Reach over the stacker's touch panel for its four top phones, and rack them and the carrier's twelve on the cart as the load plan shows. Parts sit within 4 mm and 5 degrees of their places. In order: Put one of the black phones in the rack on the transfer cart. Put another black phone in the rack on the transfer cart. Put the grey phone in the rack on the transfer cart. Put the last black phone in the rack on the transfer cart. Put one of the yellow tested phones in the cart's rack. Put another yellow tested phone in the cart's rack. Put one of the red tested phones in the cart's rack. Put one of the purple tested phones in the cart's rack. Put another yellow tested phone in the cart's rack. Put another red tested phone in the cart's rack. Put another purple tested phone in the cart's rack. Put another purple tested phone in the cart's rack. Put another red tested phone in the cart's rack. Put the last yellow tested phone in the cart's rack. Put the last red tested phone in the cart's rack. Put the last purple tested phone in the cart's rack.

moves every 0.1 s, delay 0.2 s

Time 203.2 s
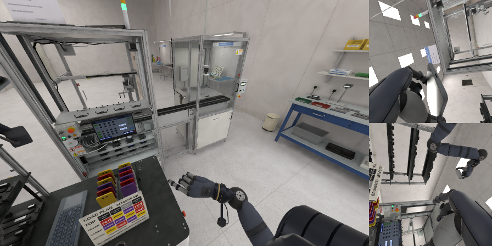C532 R496618331432526569431446453071t515488623i515606623m506543574r490540566l479539560e577631241 L387509312404518521489543411047t516496625i515412626m506455563r490457556l478458551e397578267 E471532

hold
hold
hold
E502500
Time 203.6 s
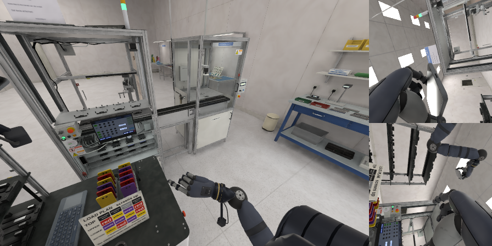C531 R496618331432526569431446453071t515488623i515606623m506543574r490540566l479539560e577631241 L387510312404518521489543411047t516496625i515412626m506455563r490457556l478458551e397579267 E471532

E516500
E541501
E572502
E603504
E629505
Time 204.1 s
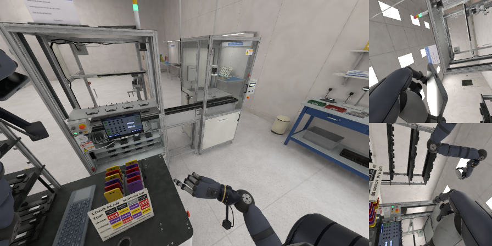C532 R506618330439526575427446459071t515488623i515606623m506543574r490540566l479539560e578631234 L395510322406518530480543412047t516496625i515412626m506455563r490457556l478458551e401579277 E477532

Lt499474498 E648505
E659505
E660505
E652505
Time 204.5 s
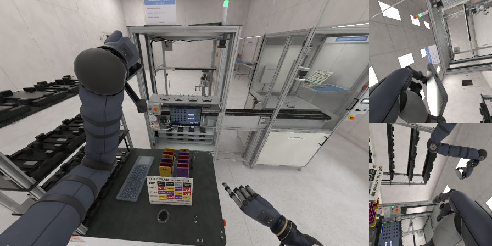C533 R558618313487526596416446503071t515488623i515606623m506543574r490540566l479539560e569631192 L459509363436518574437543435047t516496625i515412626m506455563r490457556l478458551e440578321 E508533

E635505
E611504
E580503
hold
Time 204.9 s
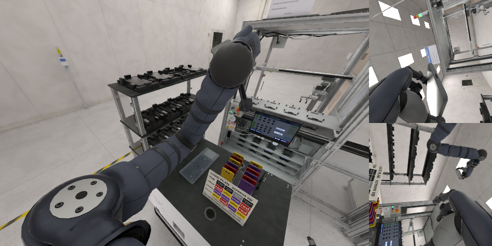C534 R596617261546526585435446553071t515488623i515606623m506543574r490540566l479539560e534630158 L547509361493518598411543485047t515496625i515412626m506455563r490457556l478458551e507578339 E545534

hold
hold
hold
hold
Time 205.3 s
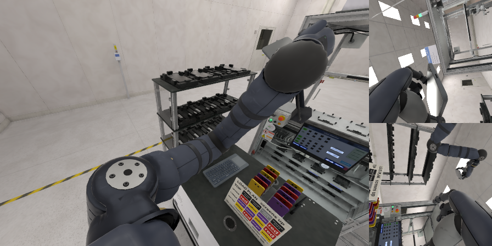C534 R601617240563526573447446565071t515488623i515606623m506543574r490540566l479539560e518630153 L573509348513518597410543504047t515496625i515412626m506455563r490457556l478458551e530578335 E557534

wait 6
L500502515496496502500
L501506532492493505500t501474498
L502508545489490506500
L502509551487489507500
